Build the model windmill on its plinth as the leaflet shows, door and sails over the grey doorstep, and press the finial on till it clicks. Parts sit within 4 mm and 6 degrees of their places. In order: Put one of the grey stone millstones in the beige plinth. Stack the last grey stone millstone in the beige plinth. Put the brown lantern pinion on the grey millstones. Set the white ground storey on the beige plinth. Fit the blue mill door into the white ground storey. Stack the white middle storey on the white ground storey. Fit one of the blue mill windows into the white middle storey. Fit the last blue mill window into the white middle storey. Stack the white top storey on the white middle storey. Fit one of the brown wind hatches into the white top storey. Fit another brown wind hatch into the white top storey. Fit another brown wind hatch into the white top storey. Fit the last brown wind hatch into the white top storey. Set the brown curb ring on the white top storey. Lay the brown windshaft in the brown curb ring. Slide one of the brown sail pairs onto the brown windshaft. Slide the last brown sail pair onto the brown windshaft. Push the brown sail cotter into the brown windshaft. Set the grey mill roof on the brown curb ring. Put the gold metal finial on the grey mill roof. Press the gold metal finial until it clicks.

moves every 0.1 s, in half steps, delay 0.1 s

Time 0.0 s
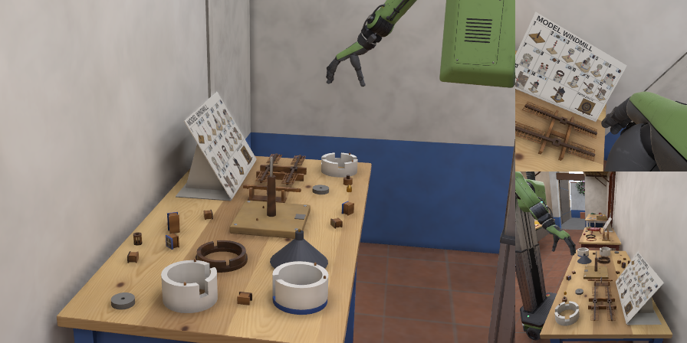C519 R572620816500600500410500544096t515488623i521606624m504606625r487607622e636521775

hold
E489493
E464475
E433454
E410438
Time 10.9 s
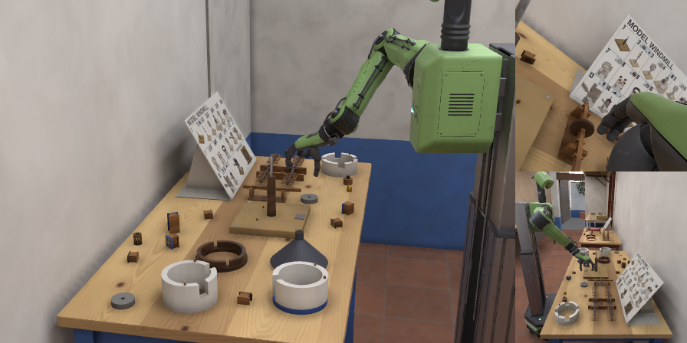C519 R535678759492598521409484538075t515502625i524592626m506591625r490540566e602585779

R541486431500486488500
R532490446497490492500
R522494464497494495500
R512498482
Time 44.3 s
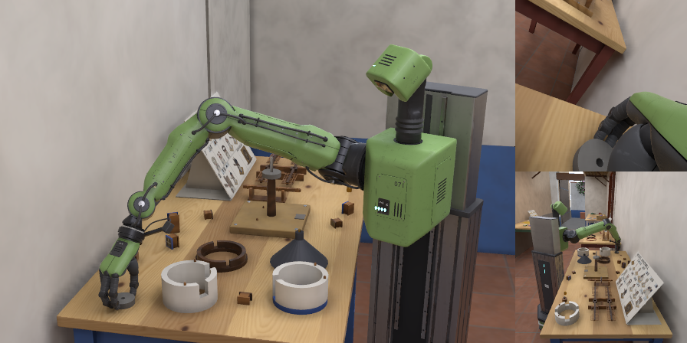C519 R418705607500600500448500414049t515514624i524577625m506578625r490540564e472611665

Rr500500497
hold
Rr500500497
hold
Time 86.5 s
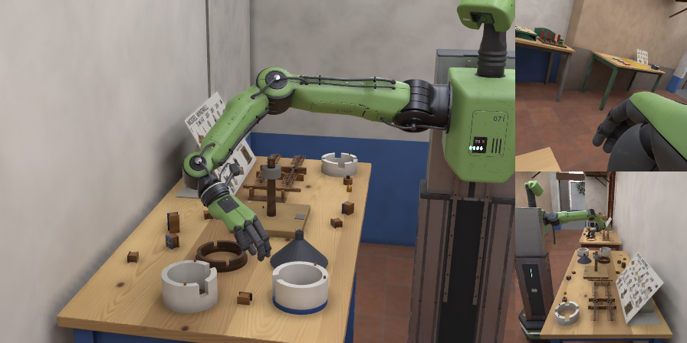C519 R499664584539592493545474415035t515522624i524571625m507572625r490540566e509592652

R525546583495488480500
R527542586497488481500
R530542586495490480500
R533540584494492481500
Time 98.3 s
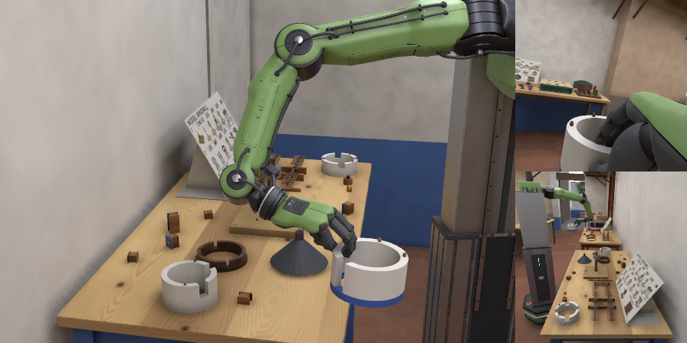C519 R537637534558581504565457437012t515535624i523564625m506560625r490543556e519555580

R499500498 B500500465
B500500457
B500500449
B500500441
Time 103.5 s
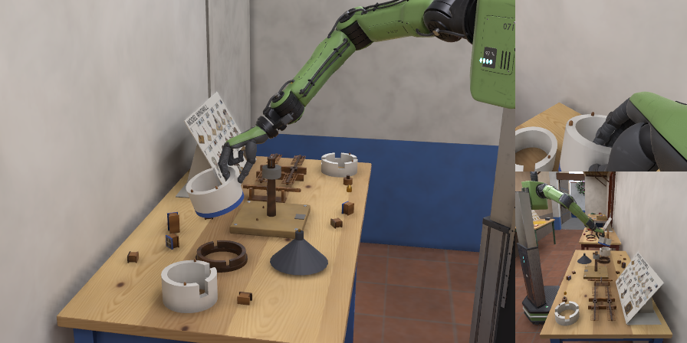C519 R484646654484593468401484504012t514535624i523564625m506560625r490543556e564561702

R493492530508536504500
R496492534508538504500t499512496i500494498m500489494
R498490538508538506500
R502490542508536506500
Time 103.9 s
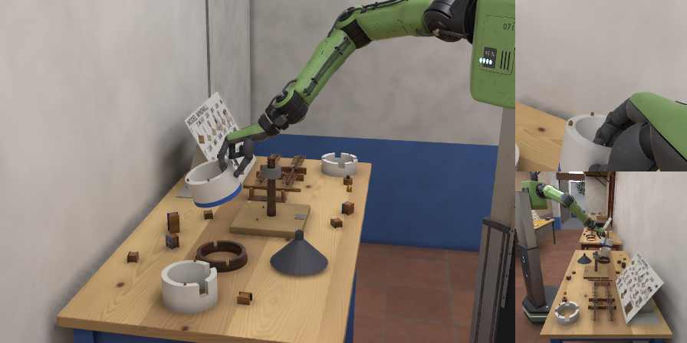C519 R482644662474594479407481530012t514535624i523564624m506560625r490543556e564560702

R506490544508536506500
R510488547510536508500
R514488547510536508500
R518488549510534508500
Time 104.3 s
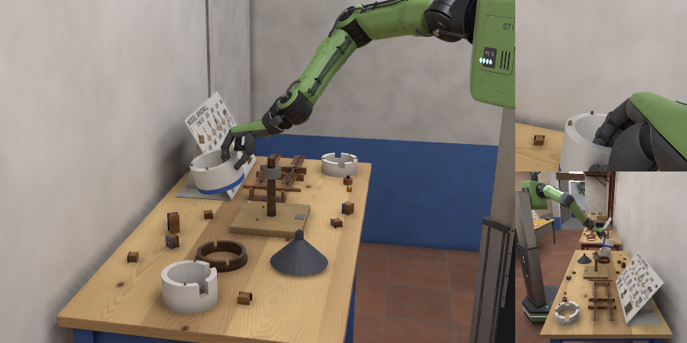C519 R483642672465594493419474553012t514535624i523563624m506559625r490543556e564559702

R520486551510534510500
R524484553510536510500
R528486553509536512500t500513496m500490495
R534488554509534512500
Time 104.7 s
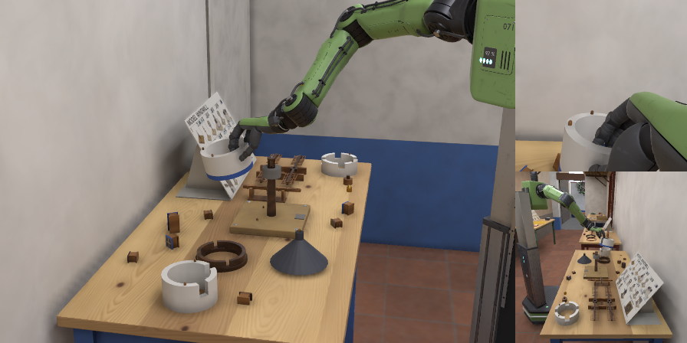C519 R487640684459591509438465570012t514535624i523563624m506559625r490543556e564559702

R536488552509534512500
R540490552507534512500
R544492550507534514500
R550494550507536514500
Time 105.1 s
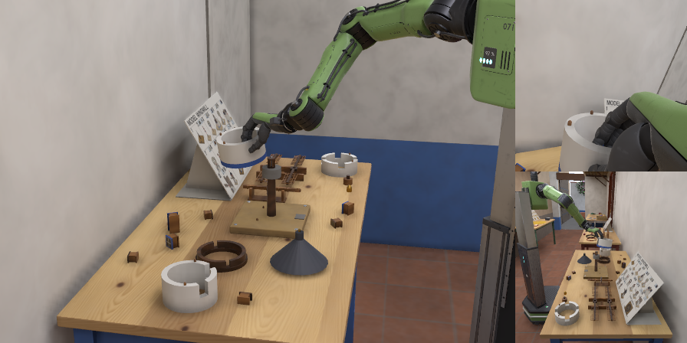C519 R495638697454586524461456581012t515534624i523563624m507559625r490543556e567561703

R552498546505536514500
R552504540501532514500
R548508534499526514500
R539508524500520510500
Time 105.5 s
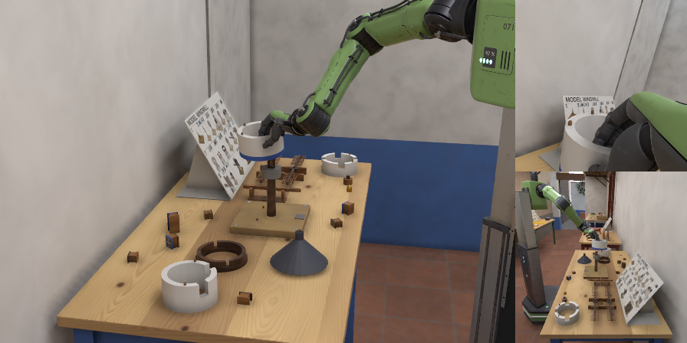C519 R505639707453580537486452587012t515534624i523563624m507559625r490543556e571565704

R525506515500514506500t501514496
R514502507500508504500
hold
R500498498502500498500
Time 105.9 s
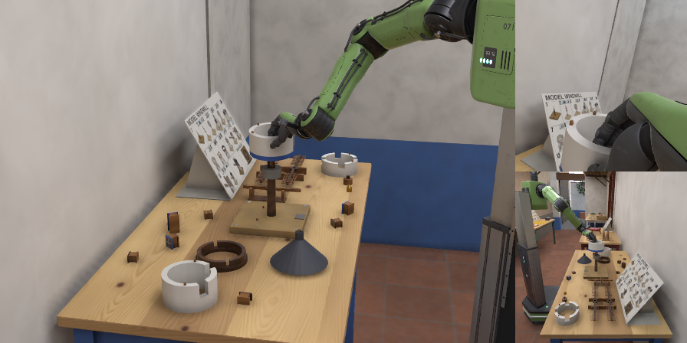C519 R510640710453578540496453588012t516534624i524563624m507559625r490543555e575568705

hold
R500498500502500500500
R502498500
R502504500e498506500
R500514498e498518500
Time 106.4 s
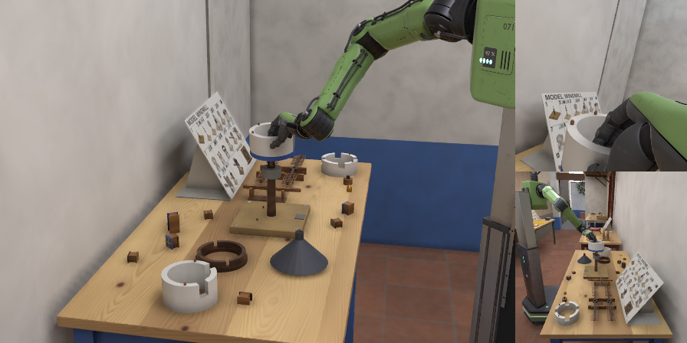C519 R510640710453579541496452588012t516534624i524563624m507559625r490543556e575568705

R500526498e498530500
R500536498e500538500
R500546500e502546500
R500554500e504552500
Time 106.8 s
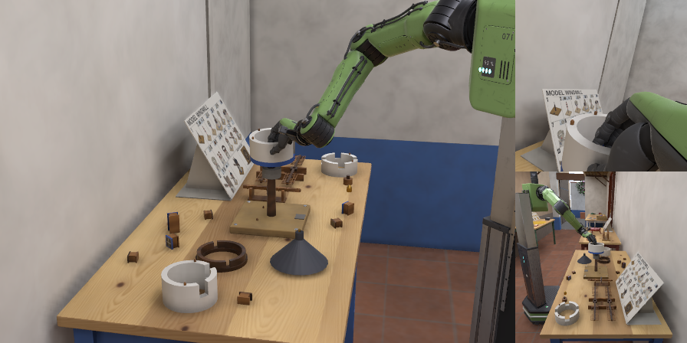C519 R510646710453578541496452588011t516534624i524563624m507559625r490543555e575574705

R502552498e504550500
R502550498e502548500
R500546498e500544500
R500546498e500546500
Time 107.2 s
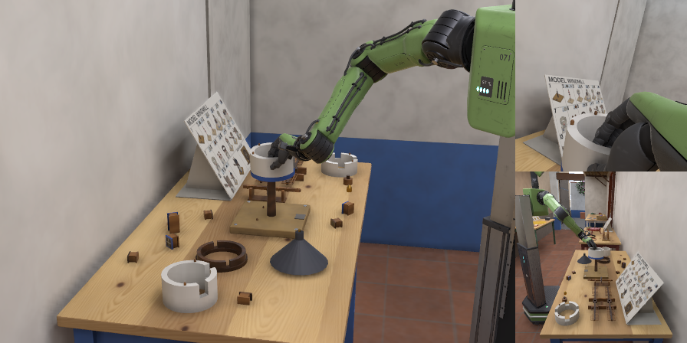C519 R510657710454579540496453588011t516534624i524563624m507559625r490543556e575585705

R500544498e500546500
R500544498e500544500
R500544498e500544500
R500546498e500546500
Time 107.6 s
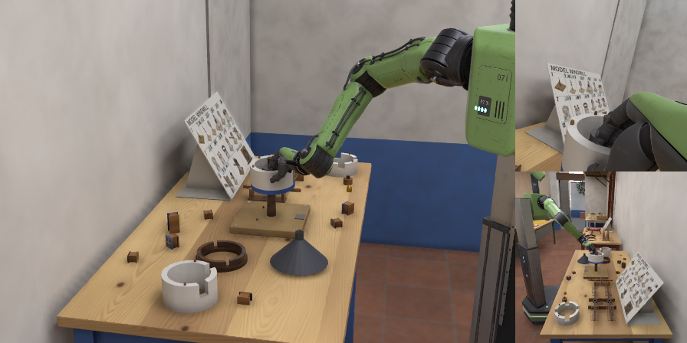C519 R510667710454579540496453588011t516534624i524563624m507559625r490543555e575595705

R500546498e500546500
R500546498e500546500
R500546498e500544500
R500544498e500544500
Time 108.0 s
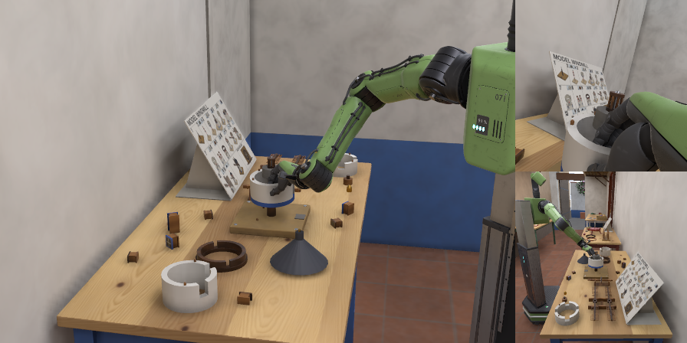C519 R510677710454579540496453588012t516534624i524563624m507559625r490543556e575605705

R500536498e496540500
R502526498e496532500
R502514498e498518500
hold
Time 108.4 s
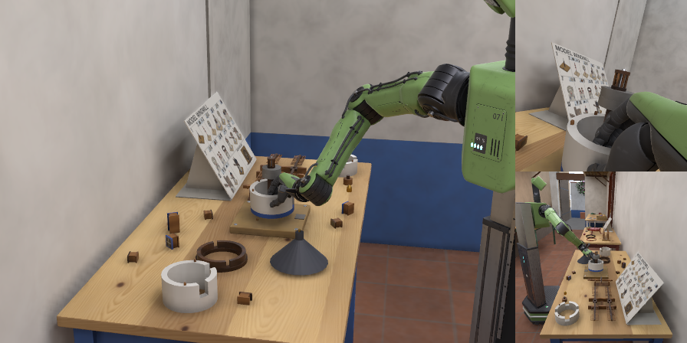C519 R510685710453578541496452588012t516534624i524563624m507559625r490543556e575613705

hold
hold
R500492502e500494500
R500484502e500486500
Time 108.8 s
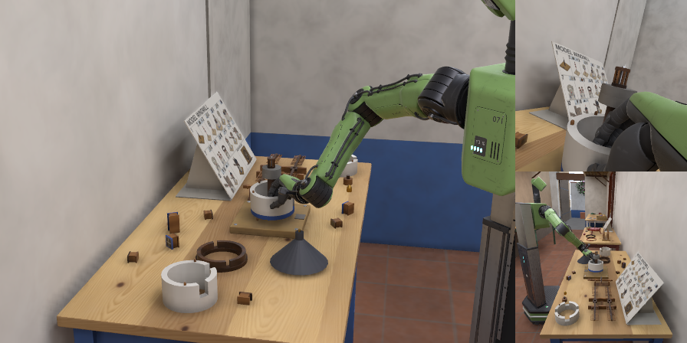C519 R510686710453578541496452588012t516534624i524563624m507559625r490543556e574614705

R502482500e500484500
hold
hold
R500498500t499514495i499496499m499491496
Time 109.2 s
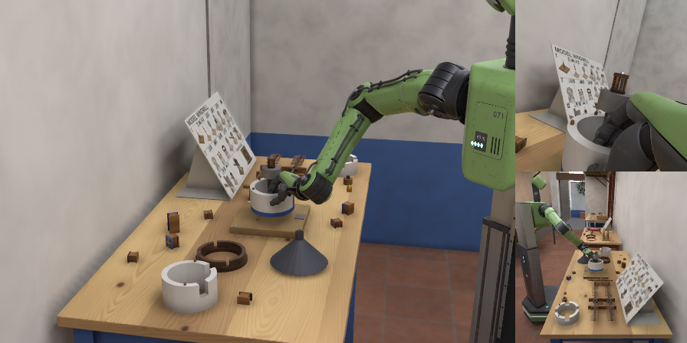C519 R510683710453578541496452588012t516534624i524563624m507559625r490543556e575611705

hold
hold
R502502500498498502500
R502508502494496504500
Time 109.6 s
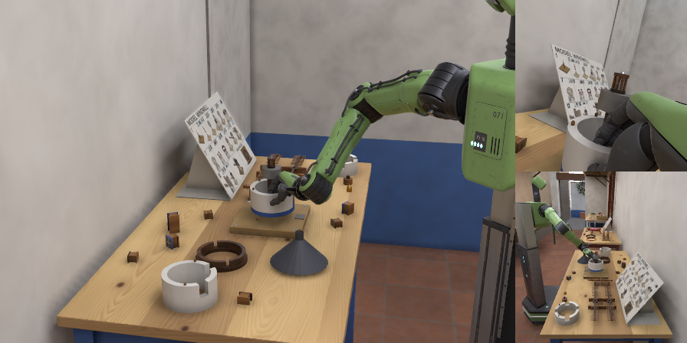C519 R510683710453578541496452588012t516535624i523564625m507559625r490543555e575611705

R502512504492496506500
R504512504494496504500
R502506500496496502500
hold
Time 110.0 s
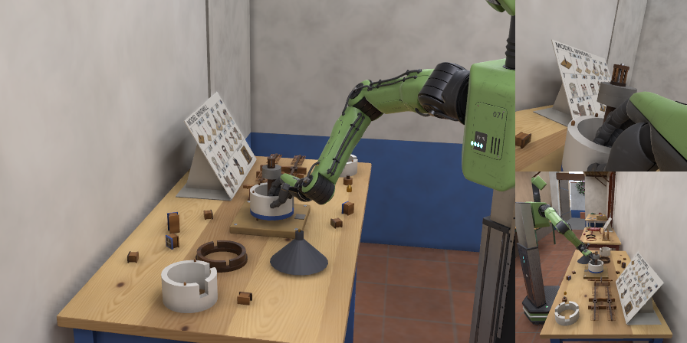C519 R510686711450579535495456590012t516535624i523564625m507559625r490543555e574610706

hold
R502498500
hold
hold
R500492500502500500500
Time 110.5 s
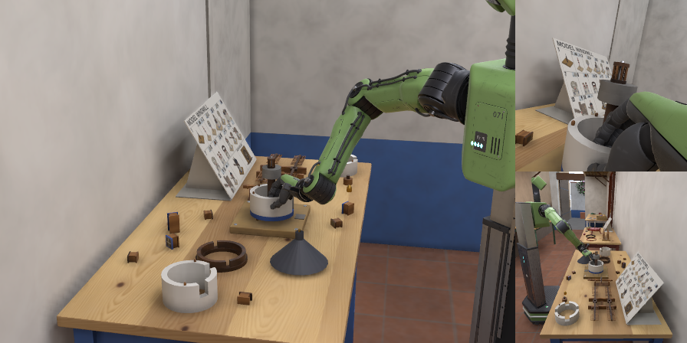C519 R510686710449579534494457590012t516535624i523564625m507559625r490543556e574609706

R500488498504500500500
R500488498504500500500
R502490498504498500500
hold
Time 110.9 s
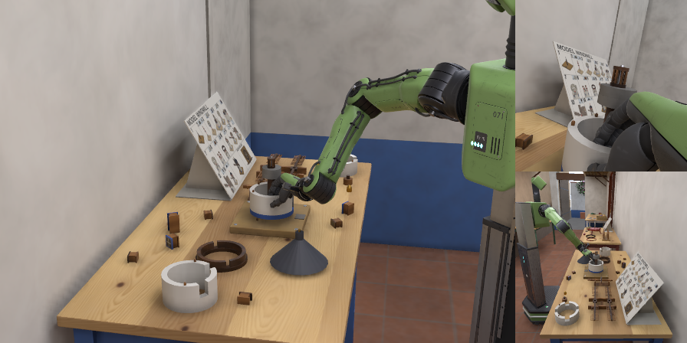C519 R510685710449578536494456589012t516535624i523564625m507559625r490543556e574608706

hold
hold
R500500500
R500504500t498513496
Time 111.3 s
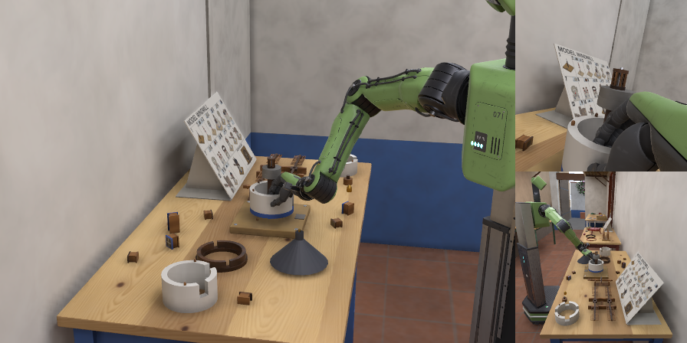C519 R510684710449578536493455589012t516535624i523564625m507559625r490543556e573607706

R500506500
hold
hold
hold
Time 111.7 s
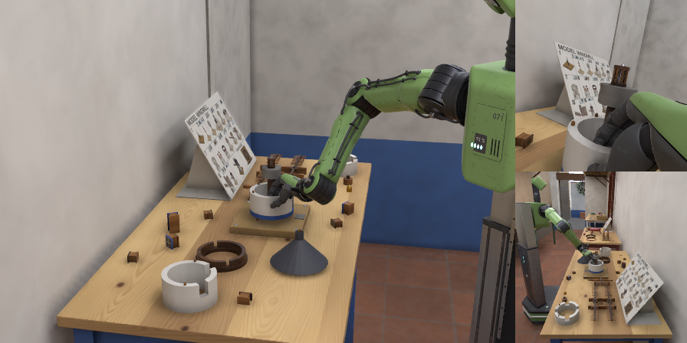C519 R510686710449578536493455589012t516535624i523564625m507559625r490543556e573608706

R500502500
R500504500500500502500
hold
hold
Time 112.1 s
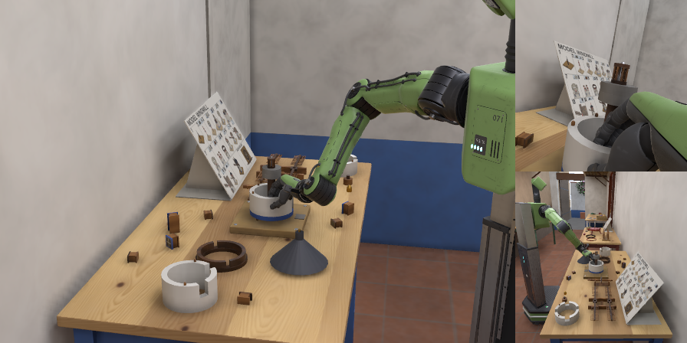C519 R510686710448578535494456589012t516535624i523564625m507559625r490543556e573609706

R500500500500500500500
R500502500498500498500
R500502502
R500502502
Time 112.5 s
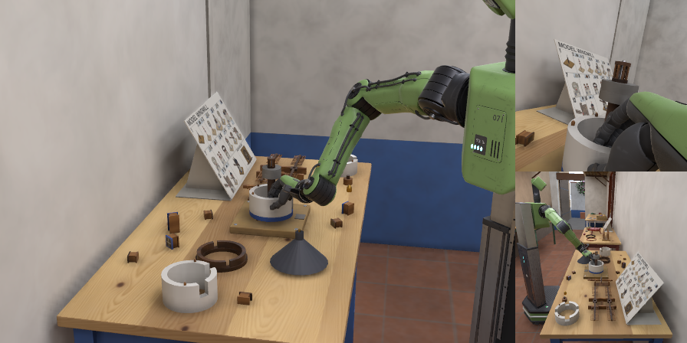C519 R510687710449579535493456590012t516535624i523564625m507559625r490543556e573609706

R500504502
R500504502498500500500
R498504502t498514495i500495499
R498504502498500498500
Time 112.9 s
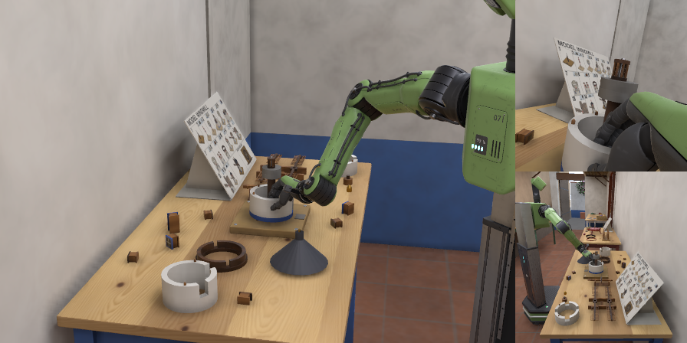C519 R510688711449579534494457590012t516535624i523564625m507559625r490543556e574610706

hold
hold
R496502504
hold
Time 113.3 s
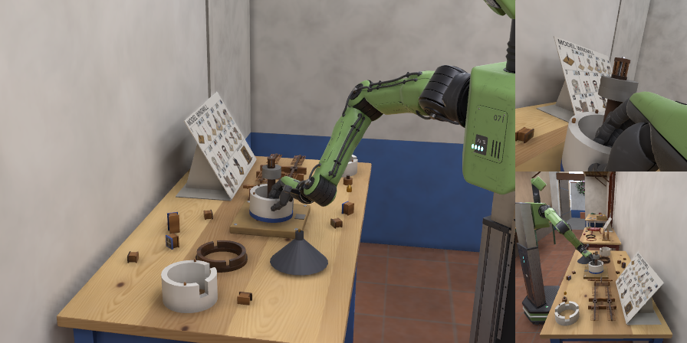C519 R510688710449579534493457590011t515535624i523564625m507559625r490543556e574610706

hold
R498496504502500500500
R498492504
R498490502504500502500
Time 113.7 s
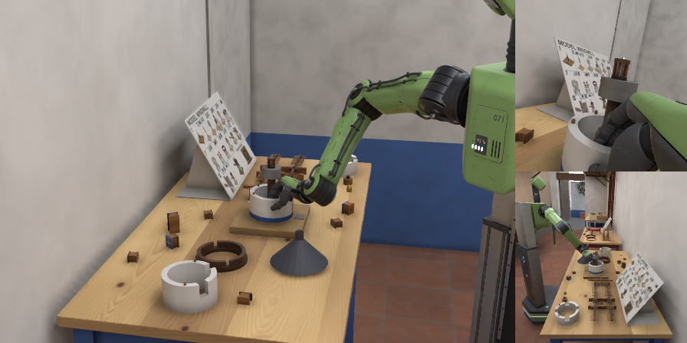C519 R510688711449579534493457590011t515535624i523564625m507559625r490543555e574610706

R500488502
hold
hold
hold
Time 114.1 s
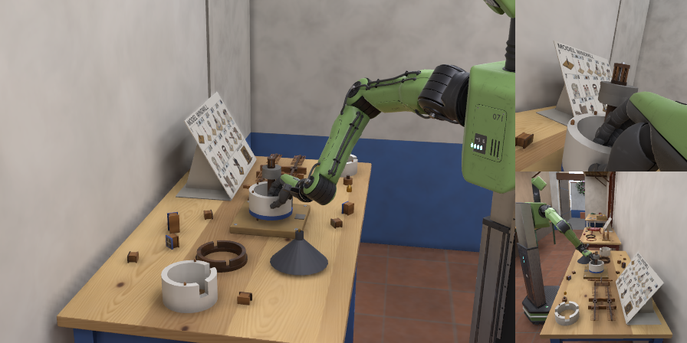C519 R510686711448578535494456589011t515535624i523564625m507560625r490543555e573608706

R500498496500502500500
R500500492500506500500
hold
hold
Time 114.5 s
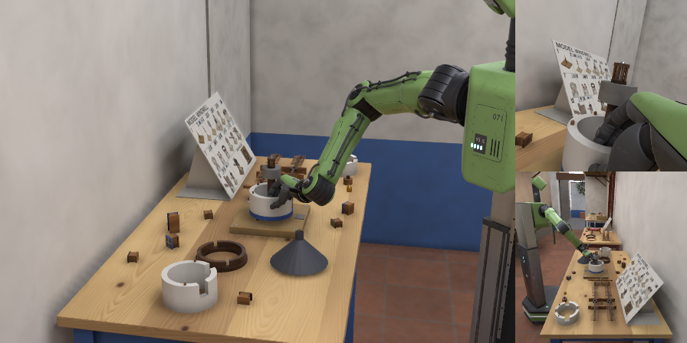C519 R510687710449578536496456590011t515535624i523564625m507560625r490543556e574610706

R500500500
R500504500500500500500
R500504500t500513496m498490495
R500502502500500500500
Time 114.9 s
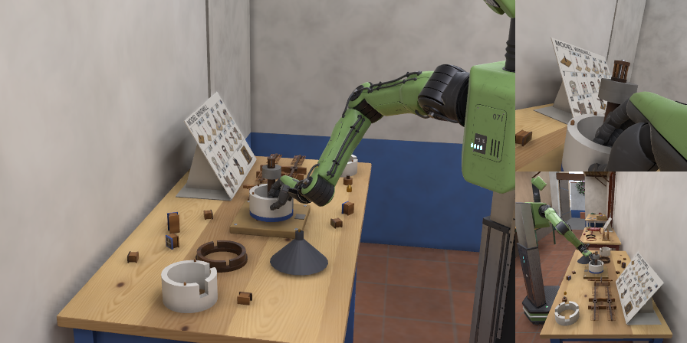C519 R510687710450579535496457590011t515535624i523564625m507560625r490543555e575611705

R500502502
R500504502498500498500
hold
R498504502
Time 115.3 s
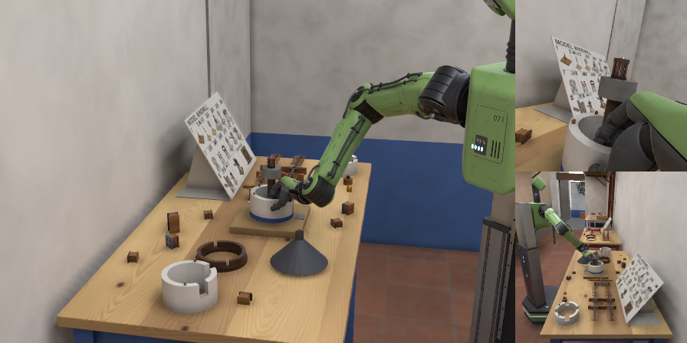C519 R510688710450579535496457590011t515535624i523564625m505559625r490543555e575612705

hold
hold
hold
R498496504
R498492504502500502500
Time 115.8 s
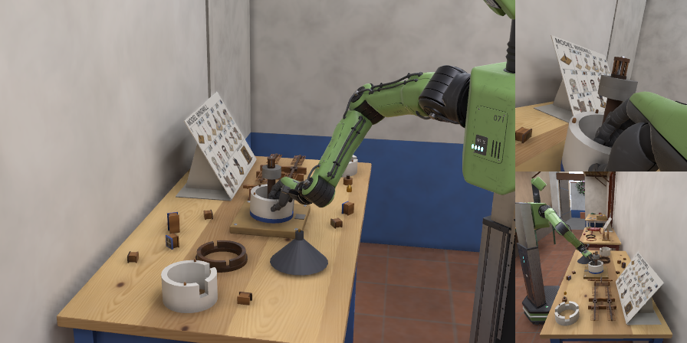C519 R510688710450579535496457590011t515535624i523564625m505559625r490543556e575612706

R498488502504500502500
R500490500506500502500
R500492498i500494498m500491496
hold
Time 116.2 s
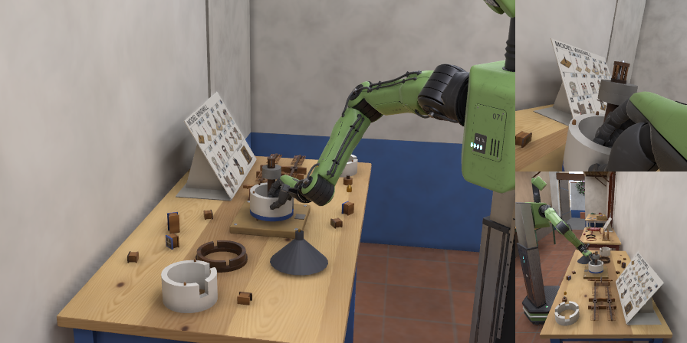C519 R509687711449578536496456590012t515535624i523565625m505559625r490543556e574611706

hold
hold
R502496500
R502490500e500488500
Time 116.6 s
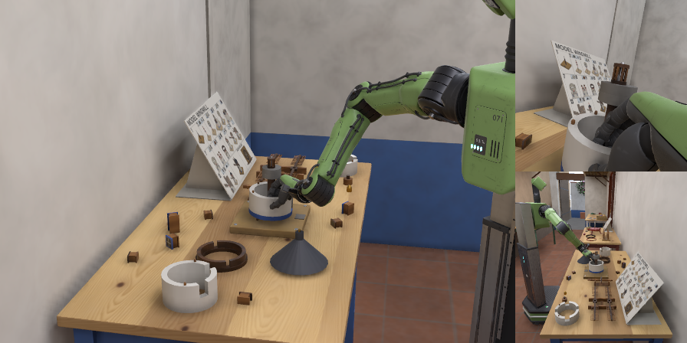C519 R509686710449578537496456589012t515535624i524564625m506559625r490543555e574611705

R502482500e500480500
R502480500e500480500
R502488500e500488500
hold
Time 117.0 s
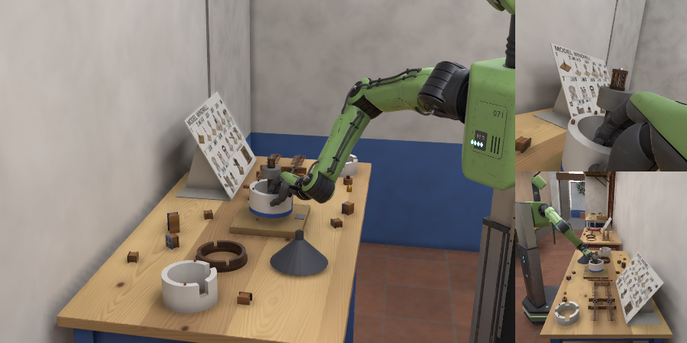C519 R510684710449578536496456590012t515535624i524564625m506559625r490543555e574608706

R500498500
hold
hold
R500502498500500498500
R500508500498502496500
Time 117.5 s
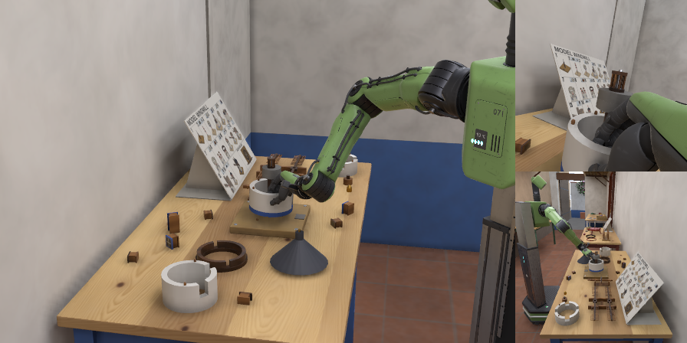C519 R510683711449578537496456589012t515535624i524564625m506559625r490543556e574608706

R500512500498502496500
R500510500498500496500
R500506498498500498500
hold
